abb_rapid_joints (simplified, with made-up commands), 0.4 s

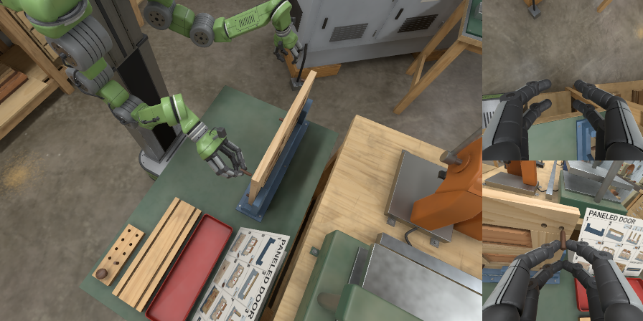R joints 2 -26 51 108 149 86 -126, 574 -241 279, 86 -13 -49, -1 -97 24, 4, tips 19 -9 147, 18 11 147, -18 5 146, -18 -6 146. L joints 20 -24 79 64 129 123 -68, 496 391 169, 26 25 -93, 97 -7 25, 35, tips 19 25 146, 18 -26 147, -18 -26 147, -18 25 147. Torso joints 684. Base. Camera 712 -497 972, -19 38 -91, 88 47 1
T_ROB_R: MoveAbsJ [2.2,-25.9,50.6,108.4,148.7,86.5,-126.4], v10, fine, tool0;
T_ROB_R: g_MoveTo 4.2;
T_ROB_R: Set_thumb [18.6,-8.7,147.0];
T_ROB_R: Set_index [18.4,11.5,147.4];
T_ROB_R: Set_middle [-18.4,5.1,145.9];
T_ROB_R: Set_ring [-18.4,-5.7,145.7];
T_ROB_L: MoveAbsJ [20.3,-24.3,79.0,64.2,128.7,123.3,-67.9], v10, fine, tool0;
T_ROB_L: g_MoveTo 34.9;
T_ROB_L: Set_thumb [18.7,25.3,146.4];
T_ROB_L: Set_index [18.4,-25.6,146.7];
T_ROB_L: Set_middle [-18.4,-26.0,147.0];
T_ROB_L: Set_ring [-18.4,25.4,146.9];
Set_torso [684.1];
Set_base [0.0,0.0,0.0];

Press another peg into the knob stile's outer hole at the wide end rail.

T_ROB_R: MoveAbsJ [1.8,-25.9,50.3,108.6,149.0,85.5,-126.6], v10, fine, tool0;
T_ROB_R: g_MoveTo 0.0;
T_ROB_R: Set_thumb [18.5,4.3,141.4];
T_ROB_R: Set_index [18.4,-8.1,138.5];
T_ROB_R: Set_middle [-18.4,-9.6,138.3];
T_ROB_R: Set_ring [-18.4,8.4,138.3];
T_ROB_L: g_MoveTo 34.7;
T_ROB_L: Set_thumb [18.7,25.4,146.4];
T_ROB_L: Set_index [18.4,-25.5,146.8];
T_ROB_L: Set_middle [-18.4,-25.9,147.0];
T_ROB_L: Set_ring [-18.4,24.8,146.9];
Set_base [0.1,0.0,0.0];
